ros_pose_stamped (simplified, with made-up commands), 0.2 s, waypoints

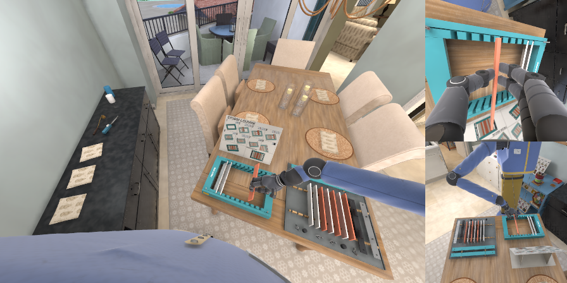R 543 -89 140, -3 49 -87, 1 87 49, 1, tips 0 -12 176, 15 12 178, -15 11 178. Base. Camera 129 20 975, 61 23 -76, 35 -94 -1
pose: {position: {x: 0.5434, y: -0.0888, z: 0.1398}, orientation: {x: -0.001, y: -0.968, z: -0.251, w: 0.014}}
gripper: {position: 0.0009}
thumb: {thumb_x: 0.0000, thumb_y: -0.0120, thumb_z: 0.1756}
index: {index_x: 0.0152, index_y: 0.0116, index_z: 0.1776}
middle: {middle_x: -0.0152, middle_y: 0.0113, middle_z: 0.1780}
base: {forward: 0.0000, left: 0.0000, turn_left: 0.000}

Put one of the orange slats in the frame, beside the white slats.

pose: {position: {x: 0.5391, y: -0.0353, z: 0.1398}, orientation: {x: 0.000, y: -0.956, z: -0.293, w: 0.012}}
gripper: {position: 0.0002}
thumb: {thumb_x: 0.0000, thumb_y: 0.0085, thumb_z: 0.1660}
index: {index_x: 0.0152, index_y: -0.0042, index_z: 0.1708}
middle: {middle_x: -0.0152, middle_y: -0.0053, middle_z: 0.1709}
base: {forward: 0.0000, left: 0.0003, turn_left: 0.000}
